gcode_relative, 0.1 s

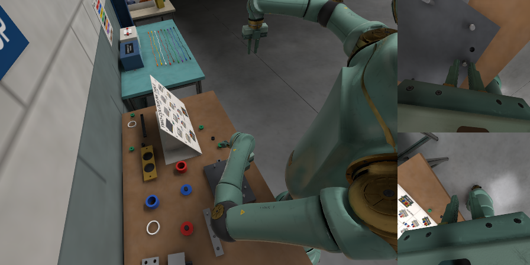R 442 -523 321, 0 0 -100, -87 -50 0, 23. L 314 18 44, 0 0 -100, -54 -84 0, 20. Base. Camera 227 429 806, 35 -55 -76, -89 -44 -10

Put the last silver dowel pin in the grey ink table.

T2 G91 G1 X4.7 Y16.2 Z8.0
